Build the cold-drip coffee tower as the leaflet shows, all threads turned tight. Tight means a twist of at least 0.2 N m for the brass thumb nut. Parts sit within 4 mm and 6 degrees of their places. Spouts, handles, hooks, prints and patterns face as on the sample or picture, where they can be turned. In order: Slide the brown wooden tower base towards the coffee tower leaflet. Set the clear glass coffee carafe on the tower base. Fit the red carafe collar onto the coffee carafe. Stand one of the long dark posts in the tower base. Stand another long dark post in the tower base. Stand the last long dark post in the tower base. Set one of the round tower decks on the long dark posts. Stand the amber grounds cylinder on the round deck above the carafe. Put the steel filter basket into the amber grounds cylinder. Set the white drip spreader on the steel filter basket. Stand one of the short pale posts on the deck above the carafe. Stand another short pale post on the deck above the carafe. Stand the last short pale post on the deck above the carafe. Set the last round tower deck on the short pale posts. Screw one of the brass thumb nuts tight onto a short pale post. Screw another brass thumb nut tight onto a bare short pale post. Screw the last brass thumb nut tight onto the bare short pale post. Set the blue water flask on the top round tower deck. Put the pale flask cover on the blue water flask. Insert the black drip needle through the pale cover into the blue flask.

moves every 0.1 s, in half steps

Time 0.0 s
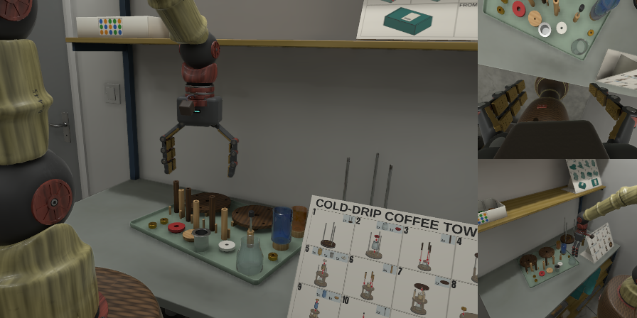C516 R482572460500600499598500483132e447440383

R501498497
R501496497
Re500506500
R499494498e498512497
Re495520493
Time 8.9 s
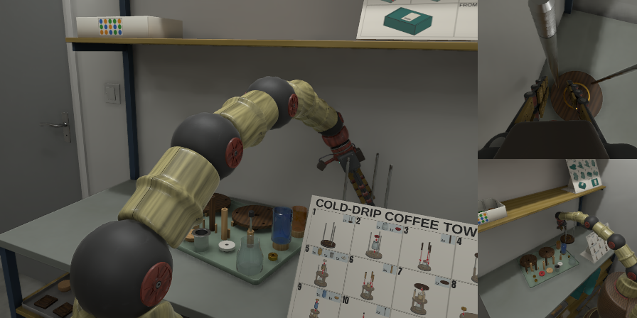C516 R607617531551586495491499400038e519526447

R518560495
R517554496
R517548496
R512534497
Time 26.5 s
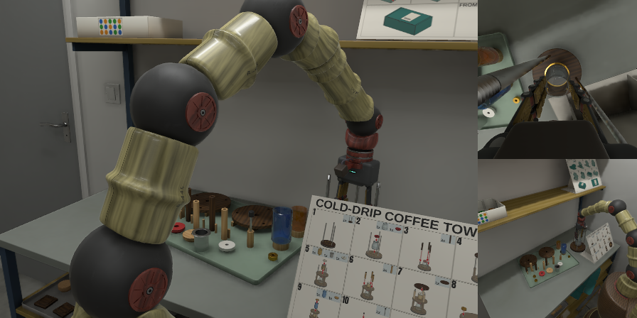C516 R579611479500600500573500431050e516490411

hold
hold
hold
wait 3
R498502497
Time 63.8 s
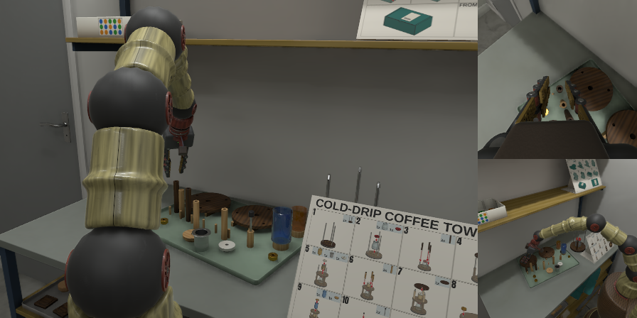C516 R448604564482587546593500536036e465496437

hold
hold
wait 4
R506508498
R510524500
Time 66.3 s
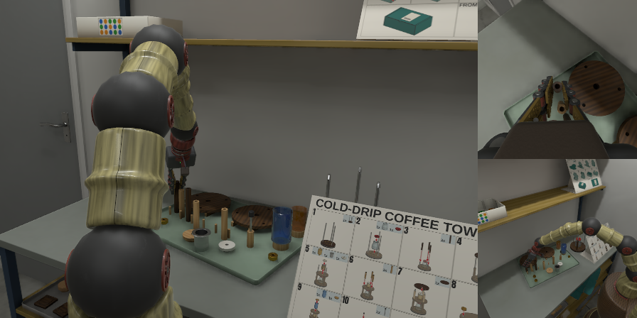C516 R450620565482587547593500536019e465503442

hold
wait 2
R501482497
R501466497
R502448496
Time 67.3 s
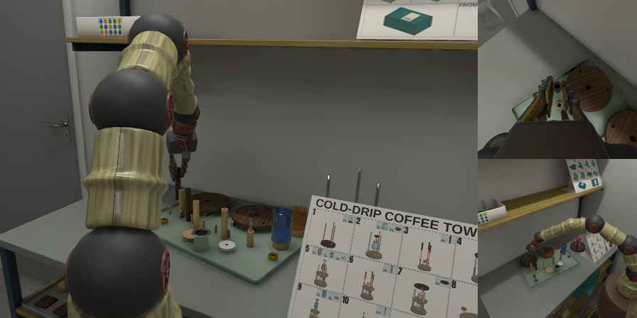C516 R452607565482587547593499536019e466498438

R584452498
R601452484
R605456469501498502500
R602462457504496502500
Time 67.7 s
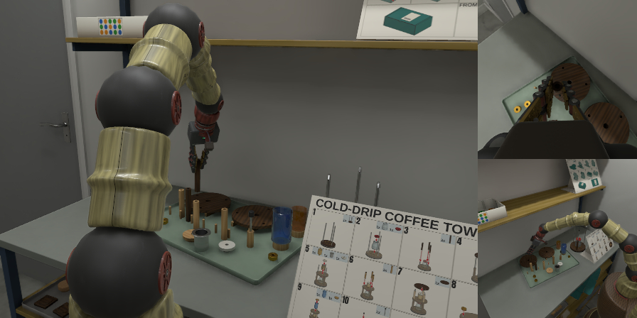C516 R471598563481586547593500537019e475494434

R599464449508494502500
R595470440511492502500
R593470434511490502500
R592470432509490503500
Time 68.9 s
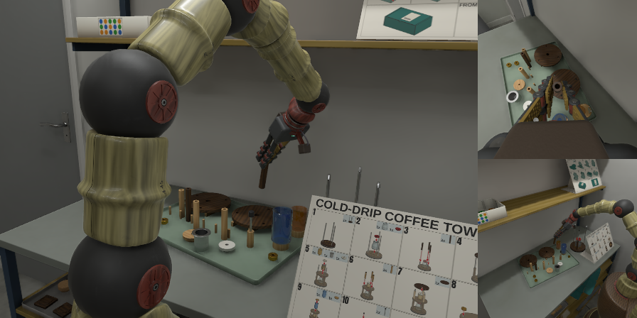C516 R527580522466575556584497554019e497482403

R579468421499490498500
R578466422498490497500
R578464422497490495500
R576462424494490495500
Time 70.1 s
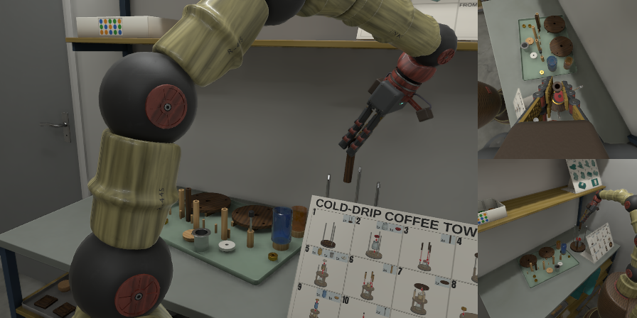C516 R576555475464584541570495571019e513479389

R559452440493496493500
R548460453
R536472463498498497500
R522486475
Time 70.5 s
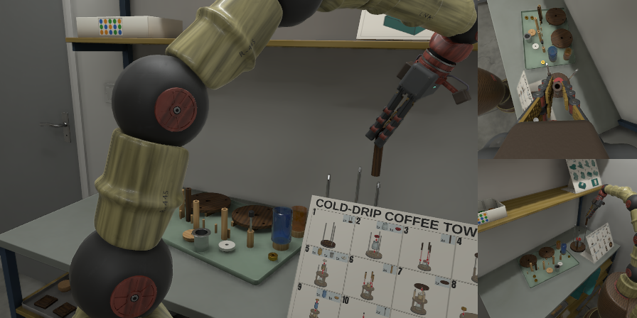C516 R587547465466586538569495573019e517479387

R510498486
R503500493
hold
hold
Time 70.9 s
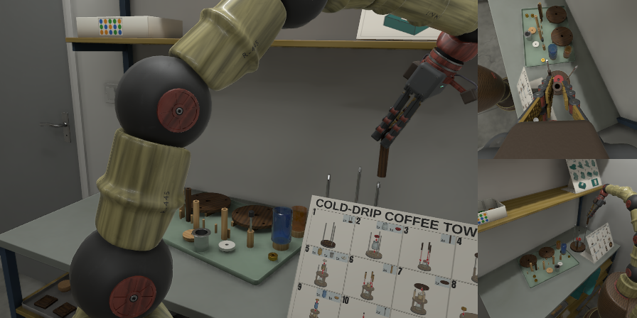C516 R588547463466586538568495573019e518480387

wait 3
R494498499
R493498500
hold
hold
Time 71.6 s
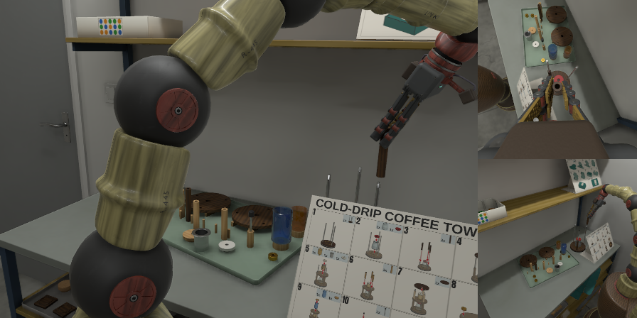C516 R588548464467586538568495573019e518479387

hold
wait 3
R496500498
R496506498
R496508498
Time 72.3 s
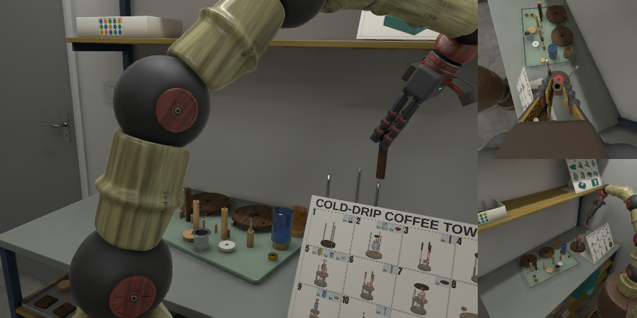C516 R588549464467586538568495573019e518479387

R499506498
R499504498
R498506497
R496508498
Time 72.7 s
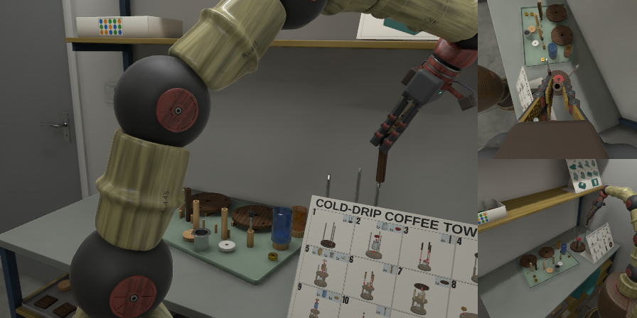C516 R588551463466586538568495573019e518480387

R496508498
hold
hold
hold
R495500496
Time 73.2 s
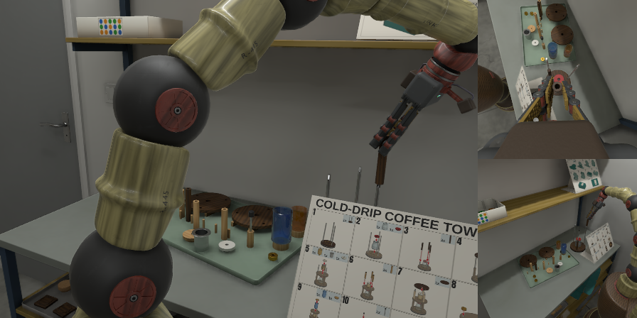C516 R588552464466586538568495573019e518480387

R495504496
R495508496
R498512497
R501518502497500502500
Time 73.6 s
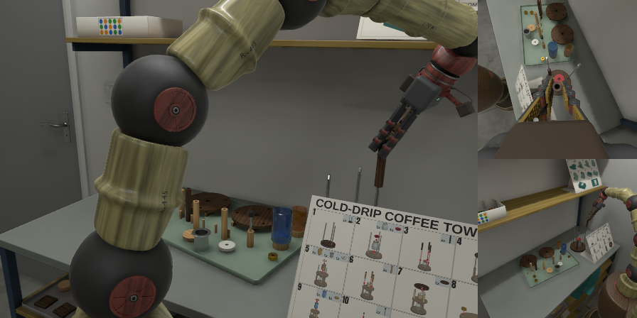C516 R587554463467586538568495573019e518480387

R503522505495500506500
R503528505495500506500
R502536503
R500556500
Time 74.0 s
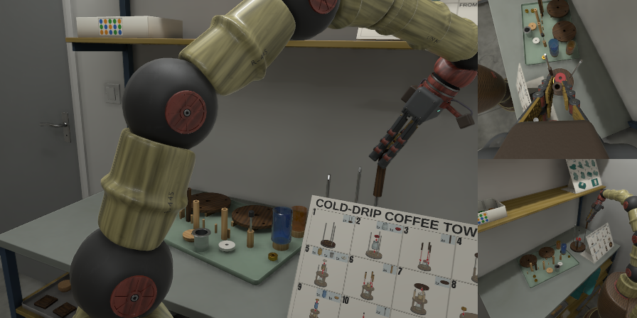C516 R589561464463586534568500573019e522484389

R497574499
R497590499
R499594498
R500598500
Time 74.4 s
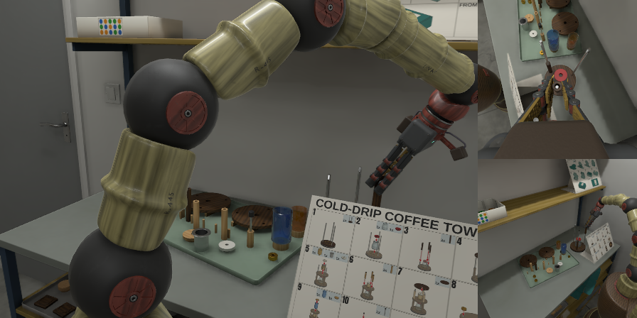C516 R588579464463586535568500573019e525488391

R500596500
R500596500
R500594500
R500586500
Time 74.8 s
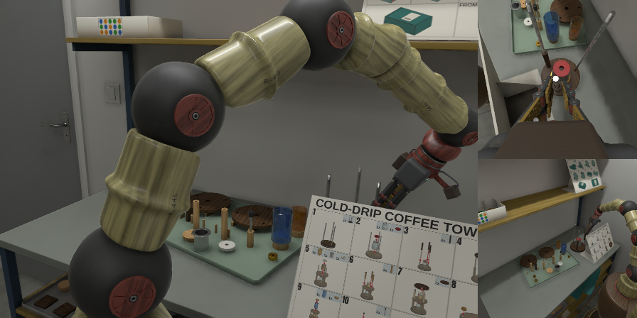C516 R588600464463586534568500573019e530495394

R500572500
R500554500
R500538500
R500522500
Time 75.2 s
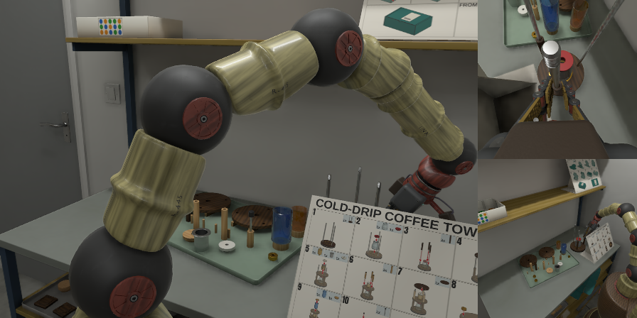C516 R588613464463586535568500573019e534500396

R500512500
R500502500
hold
hold
R500498500
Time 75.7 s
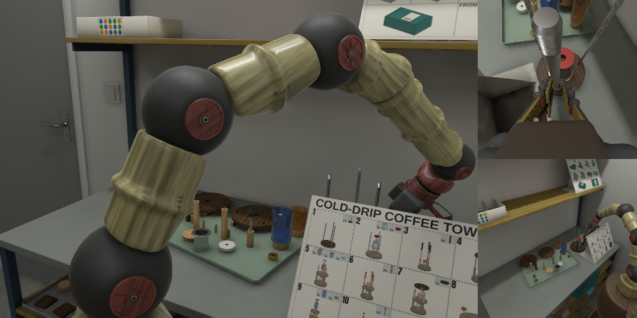C516 R588615464463586534568500573019e534501396

R500500500
R500502500
R500502500
hold
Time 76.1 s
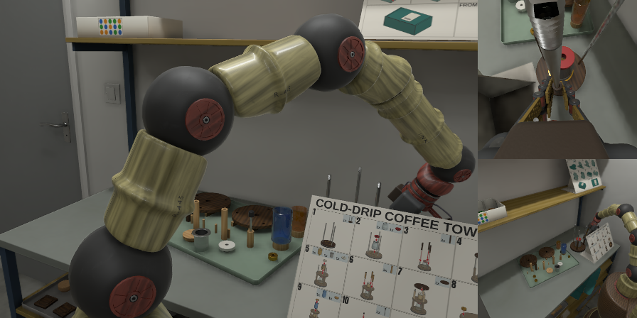C516 R588616464463586535568500573019e535501396

hold
R501496502502502499512
hold
hold
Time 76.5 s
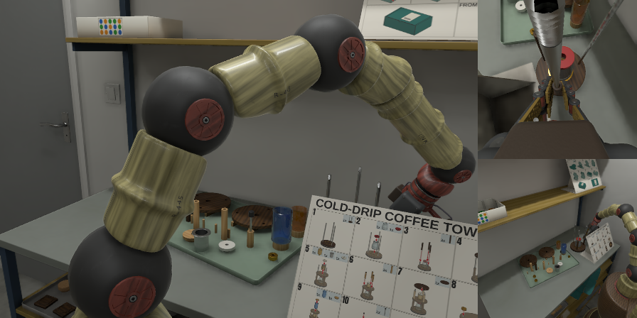C516 R588616464463586535569500573019e535501396

hold
hold
R496494498
hold
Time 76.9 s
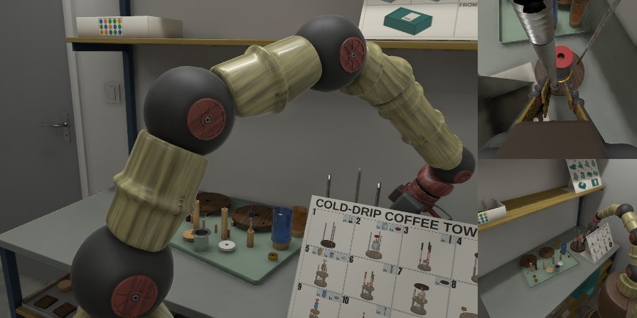C516 R589617465464586535569499573031e535501396

R495494496500500500500
hold
hold
hold
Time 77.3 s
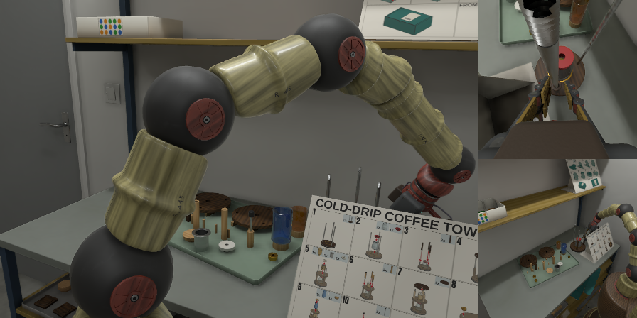C516 R589617464464586535569499573031e535501396

R504484492500500500505
R511468485
R524450474
R529438465
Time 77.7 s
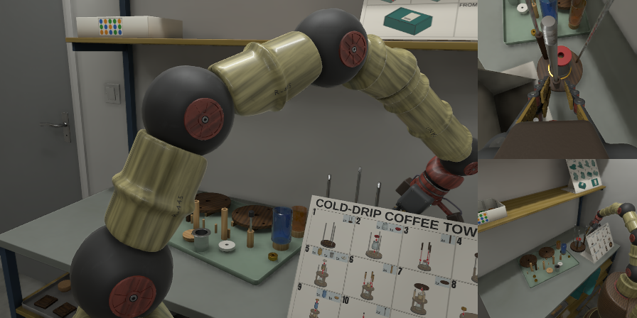C516 R592610461464586535569499572035e535499394

R536422461
R536412461
R529400468
R519392478500498500500
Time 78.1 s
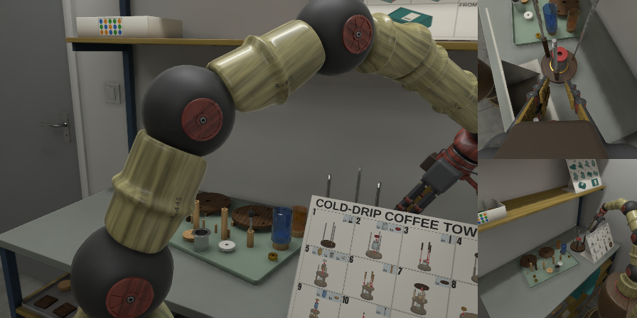C516 R600591454464586535569499572036e534495389

R498388494501498502500
R478392510502498503500
R454402529503498505500
R437416543503498505500
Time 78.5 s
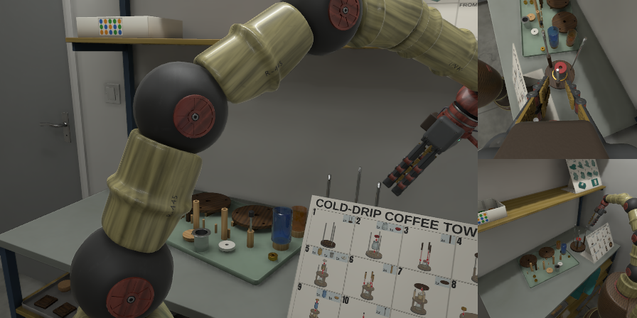C516 R595570458461585537568500573036e529488388

R422434553503498505500
R414450559505498504500
R406466562505498504500
R404480561503500505500
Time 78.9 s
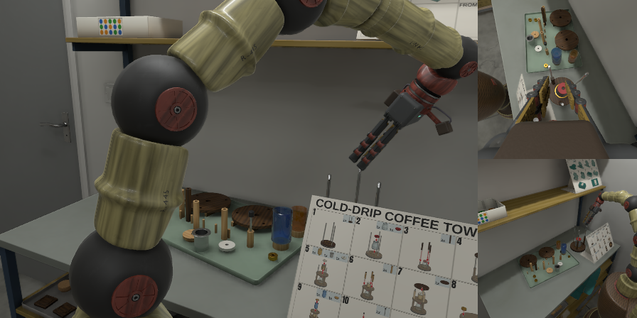C516 R577562470459583538567499574036e518482389

R401494561505500507500
R401502558
R400512556503498505500
R399518555503498505500
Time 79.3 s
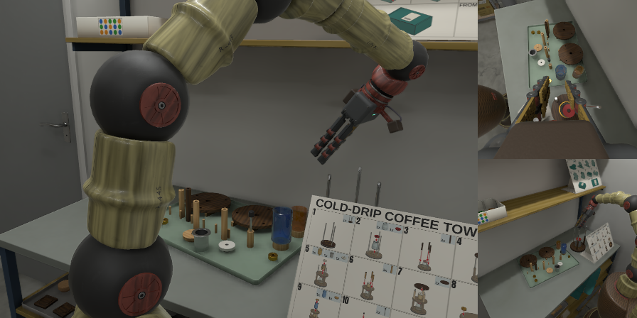C516 R556563483456581539567500574036e508478391

R401526553505498504500
R402530552505498504500
R402534552
R405536553502500503500
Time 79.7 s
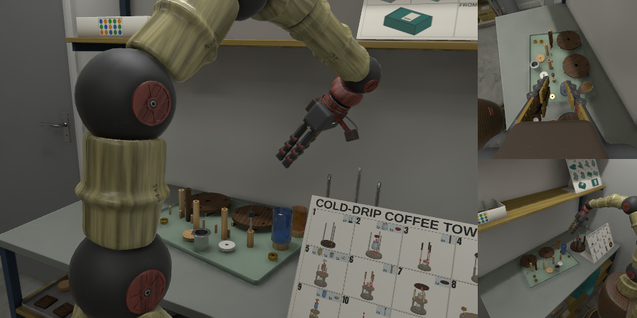C516 R536570494454579541566500575036e501477393

R405536553502500503500
R406538554
R406538554504498502500
R408538556
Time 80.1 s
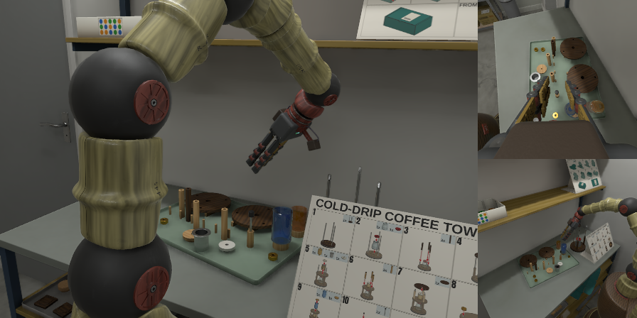C516 R517578506453578541566500575036e495478398

R409538558
R410538559501500502500
R411536561
R409536562
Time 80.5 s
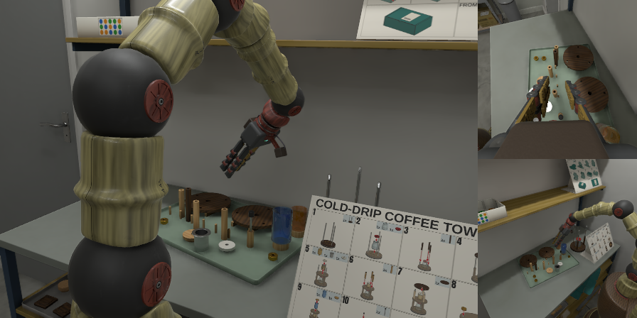C516 R498587519452578541565500576036e491481405

R410534564501498502500
R413534567
R415532568504500502500
R417532567
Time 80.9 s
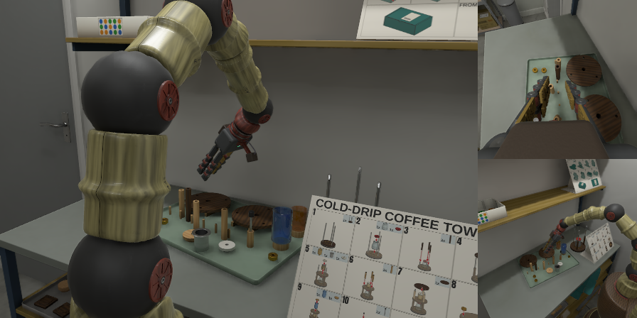C516 R480594533451577541565500576036e486486415

R420530564503500501500
R428528561
R441526552
R455522541
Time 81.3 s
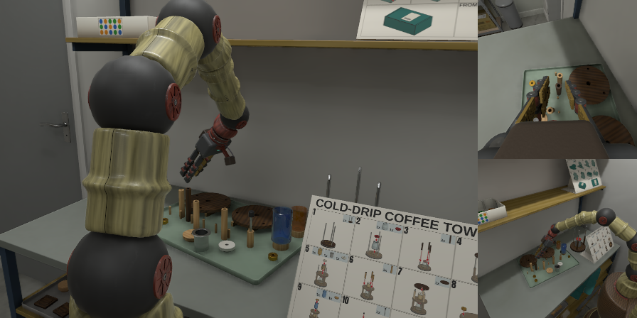C516 R465601545451577541564500577036e481492425

R473516524
R487512513
hold
R500500500
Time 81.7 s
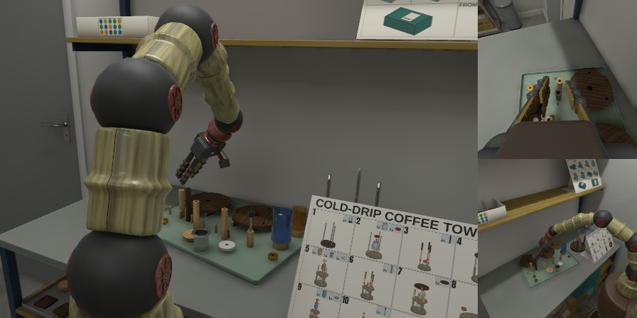C516 R462603548451577542565500576036e480495429

hold
hold
R502498496
hold
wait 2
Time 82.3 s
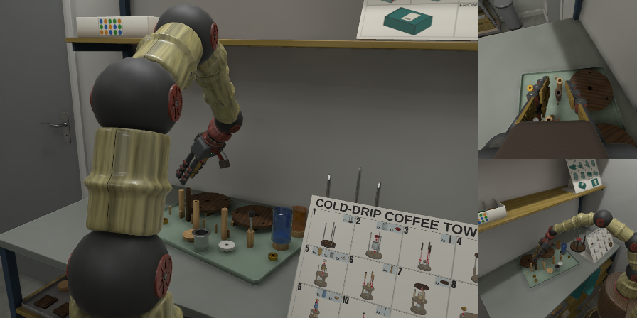C516 R462604548451577542565500576036e480495429

hold
hold
hold
hold
R505496497
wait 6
R503506498
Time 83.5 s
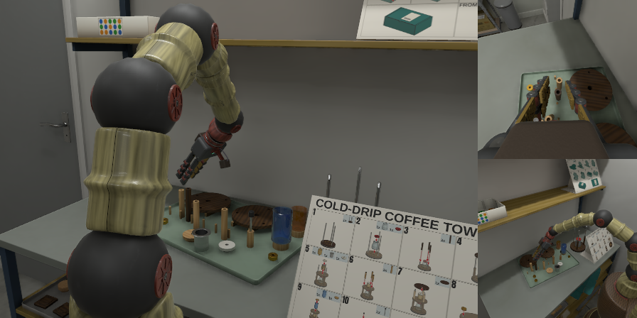C516 R463604547451577542565500576036e480495429

R506516498
R506530498
R504534499
R502538499
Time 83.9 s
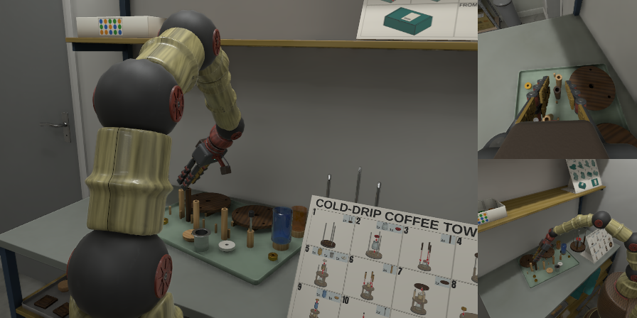C516 R463610548451577541564500576036e481498431

R501538497
R502538496
R502532496
R503522498
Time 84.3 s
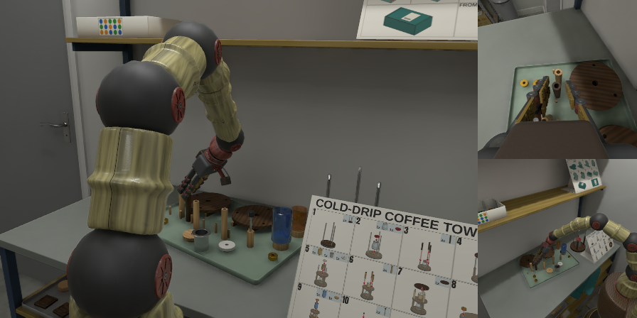C516 R463618547451577541564500577036e481502434

R501514497
R501506497
hold
hold
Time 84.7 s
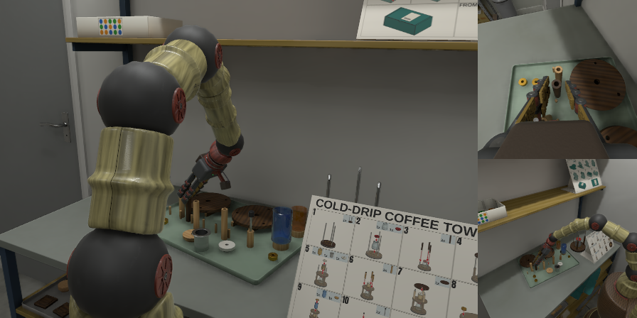C516 R463620547451577542565500576036e482503434

hold
R502496499500500500474
hold
hold
hold
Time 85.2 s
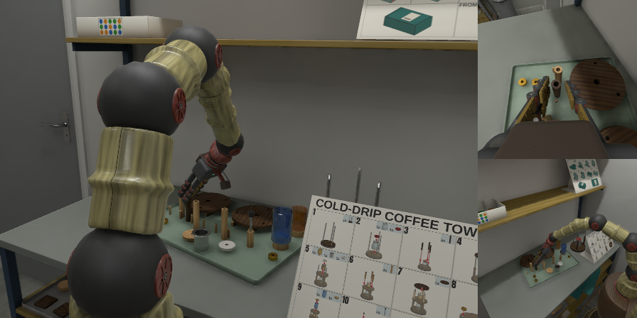C516 R463620548451577541565500576036e482504435

hold
hold
hold
hold
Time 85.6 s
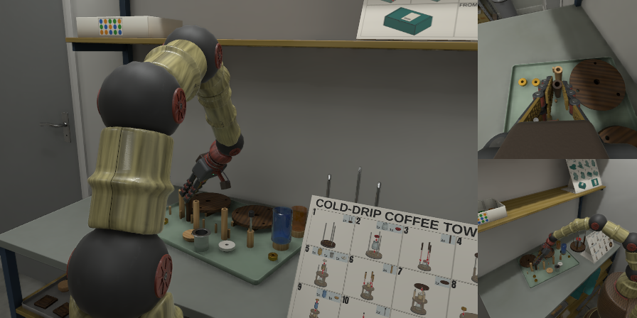C516 R463620548451577541565500576019e482504435

hold
hold
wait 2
R502480496
R502464496
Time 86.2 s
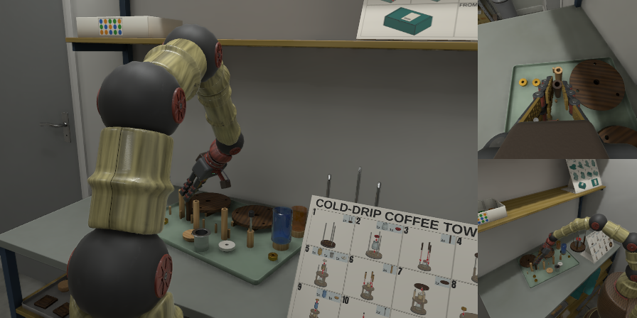C516 R463618548451577542565500576019e481503434

R502448496
R502446496
R510450493
R522458490
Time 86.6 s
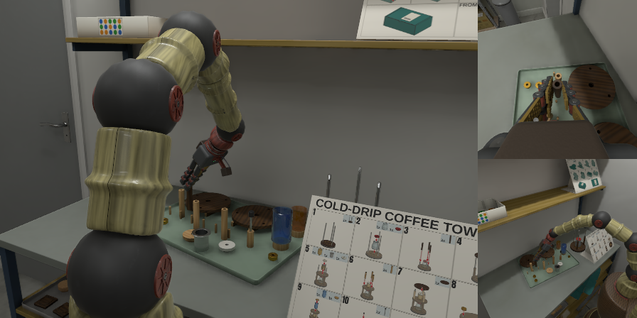C516 R464609547451577542565500576019e481498430

R550456480498502501500
R577448471500508500500
R595446462500518500500
R602448457499526498500
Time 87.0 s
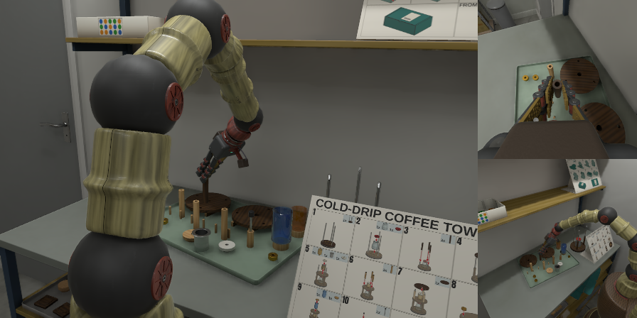C516 R480599541455577546571500570019e485492423

R602450457498534497500
R602454457497538495500
R603456456498540497500
R604456453498538497500
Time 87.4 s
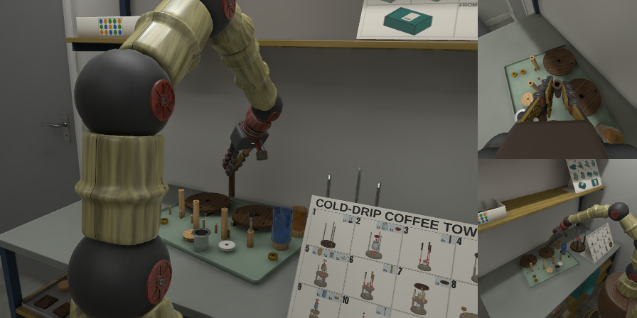C516 R502590532470578555587499549019e487484410

R604458450498538497500
R603458449498540497500
R600458448499540498500
R599454447499540498500
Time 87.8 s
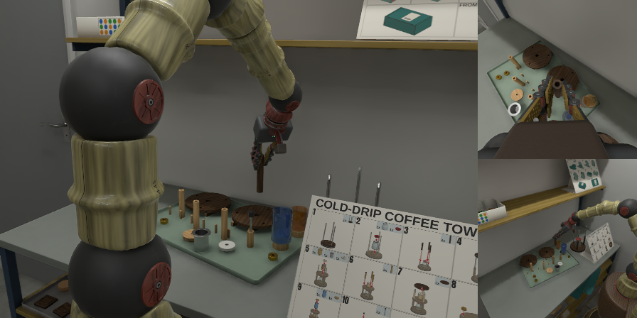C516 R523581522487579560597498524019e488477399

R599452447499540498500
R599448449499540498500
R596446453501540497500
R596444453501540497500
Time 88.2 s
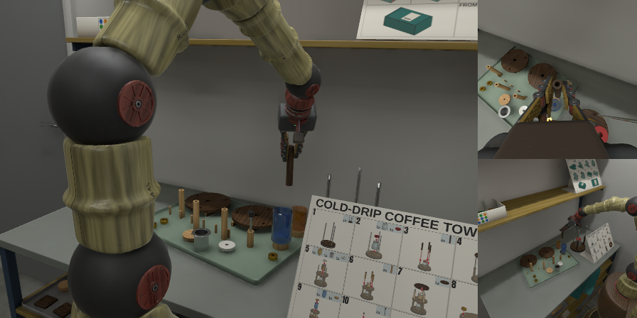C516 R544571512505578562600497496019e487473390

R596440453501540497500
R596436456501540497500
R596438456501538497500
R594440457502538496500
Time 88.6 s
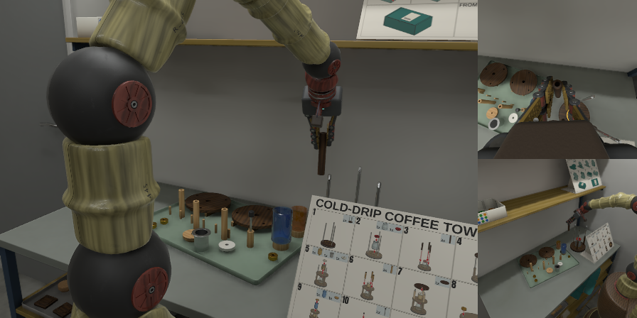C516 R564559503522578559595496469019e487469385

R591440459502530496500
R583444462501520497500
R572454467499510498500
R555468474
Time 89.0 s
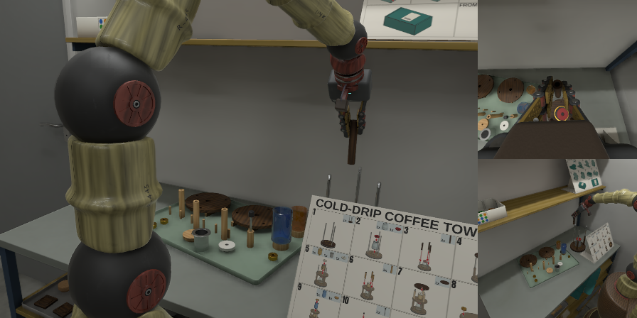C516 R580549496530577556591496458019e489468383

R536480482
R521490488
hold
hold
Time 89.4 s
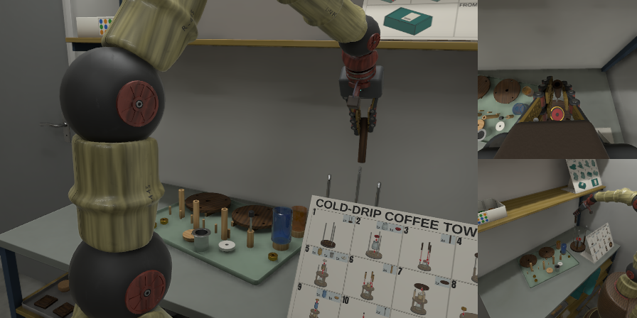C516 R585548495530577556590495458019e491468383

R496496498
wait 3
R496496498
R493496497
hold
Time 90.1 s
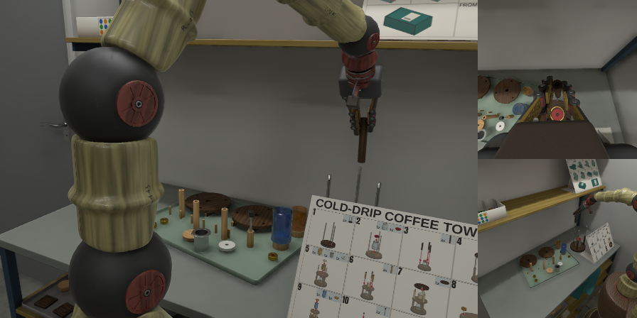C516 R584548494530577556590495458019e491468383

hold
hold
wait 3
R497500499
R499506498
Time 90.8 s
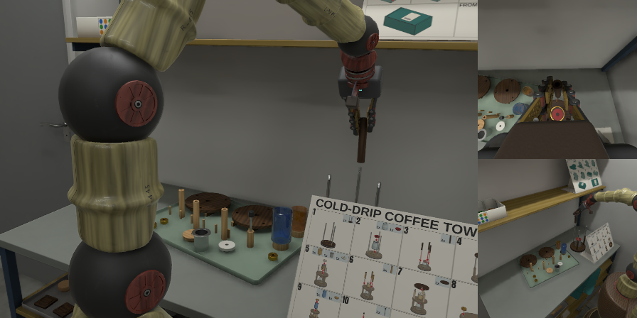C516 R584548495530577556590495458019e491468383

R498508497
R498506497
R498504497
R498506497
